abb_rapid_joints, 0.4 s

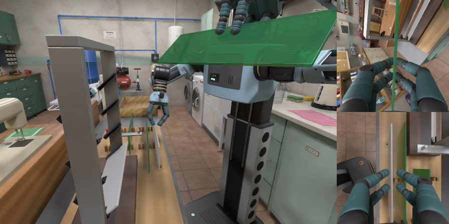R joints 47 46 -56 131 58 -89 91, 403 -82 149, 26 27 -93, 92 -35 16, 14, tips 19 -15 131, 19 15 131, -19 15 131, -19 -15 131. L joints 82 84 -33 128 -93 90 -133, 442 322 473, 77 -5 -63, -63 -11 -77, 0, tips 18 11 129, 19 -3 129, -19 -4 129, -19 9 130. Torso joints 711. Base. Camera 711 578 431, -46 -83 -31, -87 49 0
T_ROB_R: MoveAbsJ [47.1,45.5,-56.3,131.2,57.9,-88.5,90.7], vmax, fine, tool0;
T_ROB_R: g_MoveTo 14.0;
T_ROB_R: Set_thumb [18.6,-15.0,131.4];
T_ROB_R: Set_index [18.6,15.3,131.0];
T_ROB_R: Set_middle [-18.6,15.0,131.0];
T_ROB_R: Set_ring [-18.6,-14.8,130.9];
T_ROB_L: MoveAbsJ [81.8,84.5,-33.0,127.7,-92.8,89.8,-133.4], vmax, fine, tool0;
T_ROB_L: g_MoveTo 0.0;
T_ROB_L: Set_thumb [18.5,10.6,128.8];
T_ROB_L: Set_index [18.6,-3.4,129.0];
T_ROB_L: Set_middle [-18.6,-4.3,129.3];
T_ROB_L: Set_ring [-18.6,9.4,130.0];
Set_torso [710.9];
Set_base [0.0,0.0,0.0];

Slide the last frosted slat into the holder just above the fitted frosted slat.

T_ROB_R: MoveAbsJ [44.2,45.6,-58.8,129.5,53.9,-85.6,90.1], vmax, fine, tool0;
T_ROB_R: g_MoveTo 14.1;
T_ROB_R: Set_index [18.6,15.3,130.9];
T_ROB_R: Set_middle [-18.6,15.5,131.1];
T_ROB_L: MoveAbsJ [81.9,84.5,-32.9,127.7,-92.8,89.8,-133.4], vmax, fine, tool0;
T_ROB_L: g_MoveTo 0.3;
T_ROB_L: Set_thumb [18.5,-15.6,113.7];
T_ROB_L: Set_index [18.6,35.5,91.9];
T_ROB_L: Set_middle [-18.6,36.6,85.4];
T_ROB_L: Set_ring [-18.6,-34.6,87.1];
